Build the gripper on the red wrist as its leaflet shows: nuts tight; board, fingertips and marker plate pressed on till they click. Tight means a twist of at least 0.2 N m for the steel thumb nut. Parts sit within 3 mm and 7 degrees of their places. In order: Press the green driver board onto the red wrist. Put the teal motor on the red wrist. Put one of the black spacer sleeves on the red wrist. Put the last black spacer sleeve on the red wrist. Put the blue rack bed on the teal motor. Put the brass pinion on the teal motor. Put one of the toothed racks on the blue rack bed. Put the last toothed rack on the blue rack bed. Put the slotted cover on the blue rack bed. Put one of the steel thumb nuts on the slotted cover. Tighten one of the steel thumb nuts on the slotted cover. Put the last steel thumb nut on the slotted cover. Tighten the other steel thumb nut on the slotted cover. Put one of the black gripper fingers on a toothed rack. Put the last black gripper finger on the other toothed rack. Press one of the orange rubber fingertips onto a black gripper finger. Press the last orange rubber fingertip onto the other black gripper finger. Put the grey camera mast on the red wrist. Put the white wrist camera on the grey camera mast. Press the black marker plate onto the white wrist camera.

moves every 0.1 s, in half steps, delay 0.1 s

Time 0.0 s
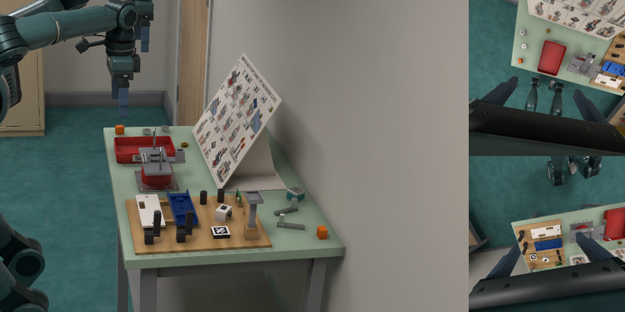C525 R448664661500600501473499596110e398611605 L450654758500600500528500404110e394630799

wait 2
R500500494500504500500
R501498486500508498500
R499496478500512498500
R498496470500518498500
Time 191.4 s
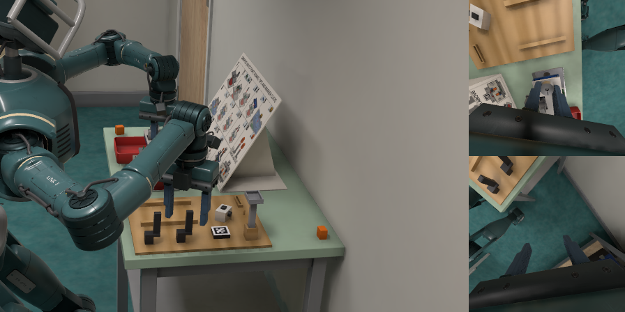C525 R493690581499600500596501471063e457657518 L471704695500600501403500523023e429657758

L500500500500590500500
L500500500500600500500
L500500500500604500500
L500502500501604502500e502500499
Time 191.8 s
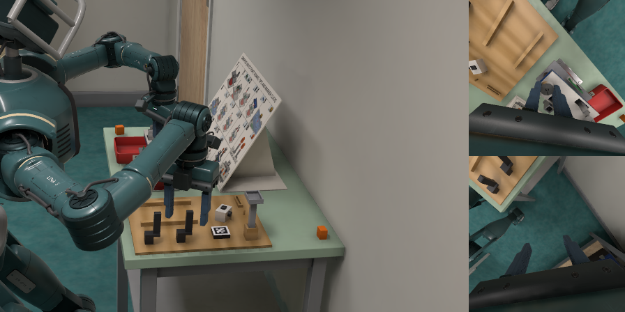C525 R493690581499600500596501471063e457657518 L472704695501600501439500579023e429658758

L499502503501602502500
L499502503501604502500
L499502503501604502500
L499502503501604502500
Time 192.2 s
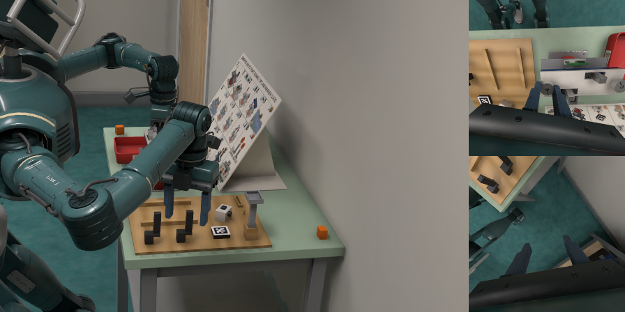C525 R493690581499600500596501471063e457657518 L472704695501600501513499599023e430659758

L499502506501604502500
L499502506502604503500e500498500
L499502506504604502500
L499502506503604501500
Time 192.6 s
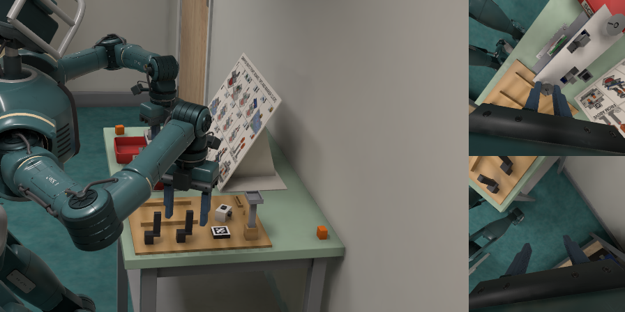C525 R493691581499600500596501471063e457657518 L472704695500600500580500561023e430660758

L500502507501604502500
L502502506503604501500
L502502506503604501500
L503502508503602501500
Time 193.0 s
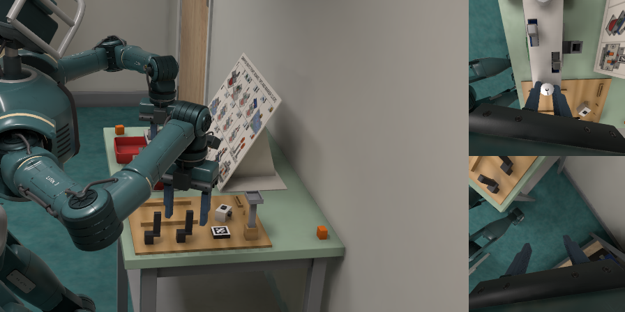C525 R493690581499600500596501471063e457657518 L471704695500600500599500486023e430661757

L503502508503602501500e498500501
L503502508503602501500e498496501
L504502507503604501500
L504502507503604501500
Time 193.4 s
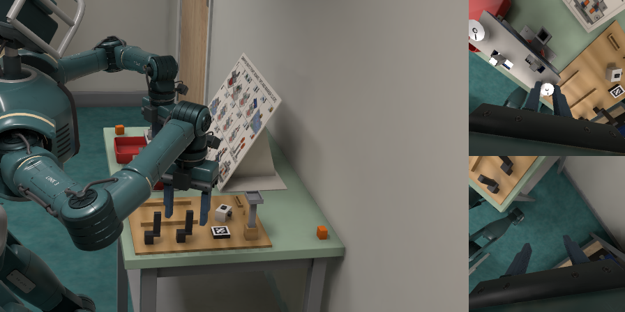C525 R493690581500600500596500471063e457657518 L471704695500600500560500420023e430662758

L504502507503602501500
L506502506503602501500
L505502504503604501500
L505502504502602499500e500498500
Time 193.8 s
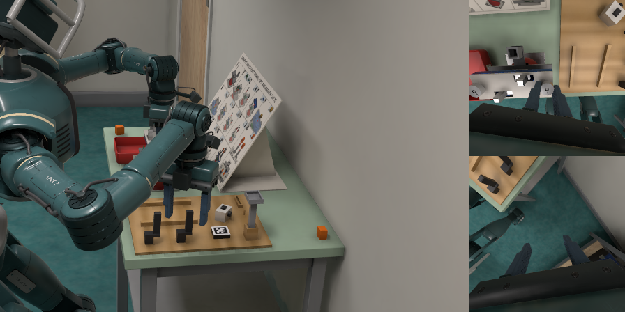C525 R493690581499600500596500471063e457657518 L471704695500600500486500401023e430663757

L505502504502602499500
L505502504502580499500
L504502502502550499500
L504502502502530499500
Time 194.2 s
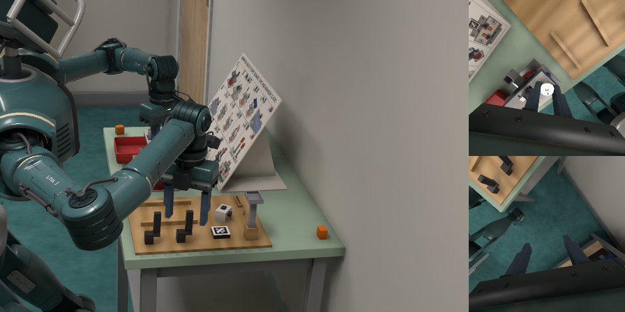C525 R493690581500600500596500471063e457657518 L471704695500600501428500430023e430663757

L506500501502522499500e513556487
L504502502e513578484
Le507546488
hold
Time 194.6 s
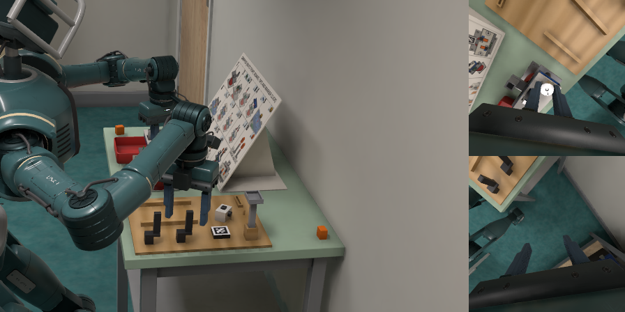C525 R493690581499600500596501471063e457657518 L471704695500600501419500441023e432672755

hold
L500500500500500500500
hold
hold
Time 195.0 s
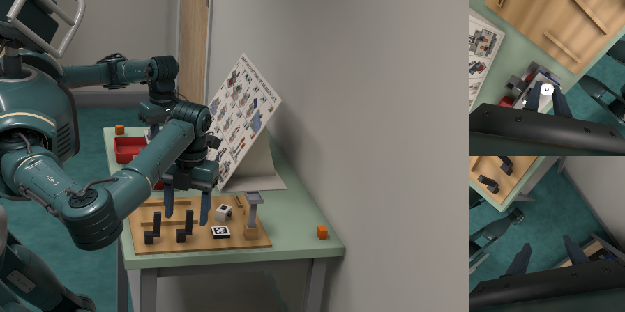C525 R493690581499600500596501471063e457657518 L471704695500600501419500441023e432674755

hold
hold
L500500500500500500515
L500500500500500500511
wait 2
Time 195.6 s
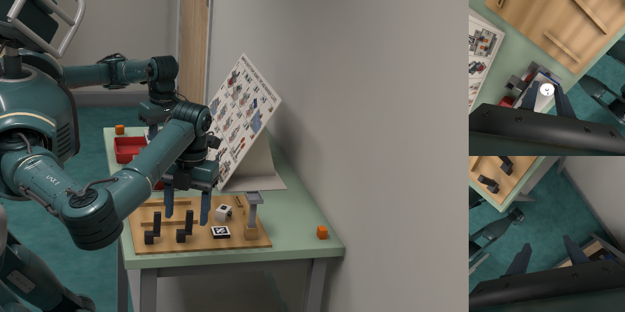C525 R493690581499600500596501471063e457657518 L471704695500600501419500441034e432674755

L501500502500488500500e500492500
L504502502500466500500e496474508
L503500501501442497500e492454513
L500500500499418498500e490452511
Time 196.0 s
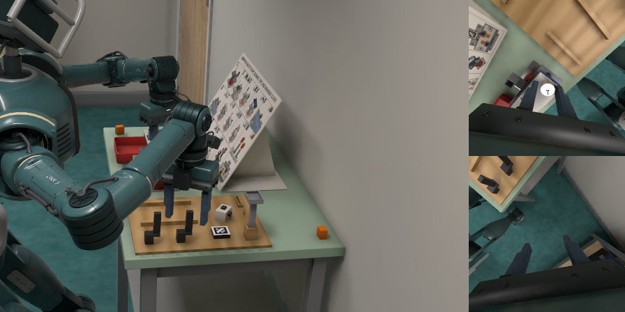C525 R493690581499600500596501471063e457657518 L471704695500600501427500432034e432671756

L500500500499402498500
L501500502500396500500
L500500500500398500500e500490500
L500500500499396498500
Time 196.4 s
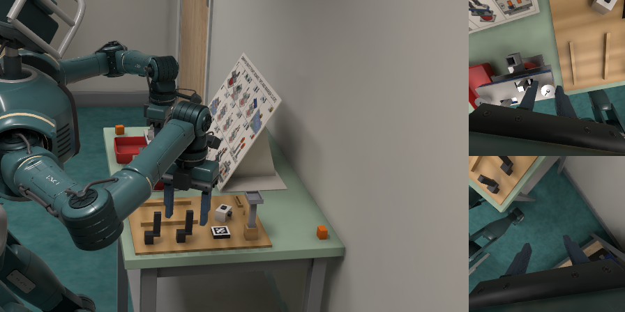C525 R493690581499600500596501471063e457657518 L471704696500600501487501401034e430665757

L500500500499396498500
L500500500499396498500
L500500500500396500500
L499500498500398500500
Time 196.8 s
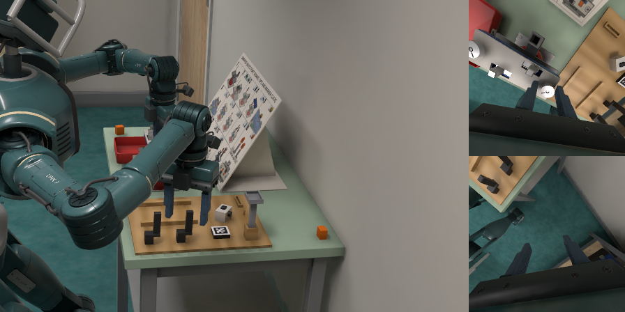C525 R493690581499600500596501471063e457656518 L471704696500600501561501421034e430664757

L499500498499398498500
L500500500499398498500
L500500500500396500500e499490503
L500500500500396500500
